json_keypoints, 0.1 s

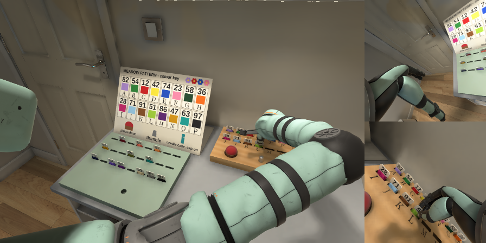R 509 -618 59, 9 -3 -100, 86 -50 9, 3, tips 12 32 105, 19 49 105, 5 47 105. L 447 123 344, 0 1 -100, -98 -19 0, 81, tips 13 10 103, 18 -89 104, 3 -90 105. Base. Camera -72 -242 639, 80 -12 -59, -18 -98 -5
{"right": {"points": [498.1, -614.7, 178.6, 499.3, -612.4, 58.0, 519.2, -623.8, 60.2], "thumb": [11.6, 32.5, 104.5], "index": [19.2, 48.8, 105.2], "middle": [5.4, 47.4, 105.4]}, "left": {"points": [446.7, 121.9, 464.2, 397.3, 113.2, 344.2, 496.1, 131.9, 344.3], "thumb": [12.7, 10.3, 103.3], "index": [17.8, -89.0, 104.3], "middle": [3.4, -89.5, 105.3]}, "base": [0.0, 0.0, 0.000]}

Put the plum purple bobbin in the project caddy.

{"right": {"points": [497.1, -608.0, 193.3, 493.7, -603.0, 72.3, 522.8, -619.8, 75.5], "thumb": [12.1, 26.2, 104.5], "index": [19.2, 52.9, 105.1], "middle": [5.4, 52.2, 105.5]}, "left": {"points": [446.4, 122.1, 464.4, 397.1, 113.3, 344.3, 495.9, 132.1, 344.5]}}
